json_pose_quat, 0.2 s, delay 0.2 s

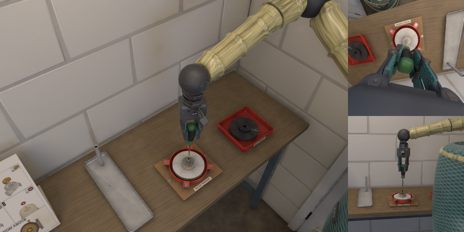R 676 -84 248, 0 0 -100, 83 55 0, 27. Base. Camera 462 503 1042, 28 -59 -76, -91 -42 0
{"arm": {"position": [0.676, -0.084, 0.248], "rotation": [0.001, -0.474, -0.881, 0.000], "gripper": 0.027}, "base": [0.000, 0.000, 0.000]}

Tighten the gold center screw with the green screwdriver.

{"arm": {"position": [0.674, -0.083, 0.245], "rotation": [0.003, -0.797, -0.604, 0.000], "gripper": 0.000}}
